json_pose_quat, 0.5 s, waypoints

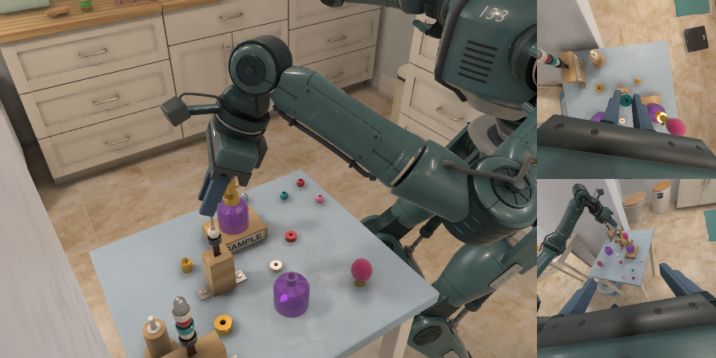R 347 -134 357, 54 64 -55, 71 -69 -12, 110. L 621 252 187, 40 1 -92, 0 -100 -1, 21. Base. Camera 606 738 590, -12 -78 -61, -99 17 -3
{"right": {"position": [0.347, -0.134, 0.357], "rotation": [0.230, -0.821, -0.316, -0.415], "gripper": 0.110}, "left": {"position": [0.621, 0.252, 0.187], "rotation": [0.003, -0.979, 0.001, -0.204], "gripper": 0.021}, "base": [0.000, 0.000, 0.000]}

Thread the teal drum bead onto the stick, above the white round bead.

{"right": {"position": [0.346, -0.135, 0.357]}, "left": {"position": [0.621, 0.252, 0.180], "gripper": 0.013}}
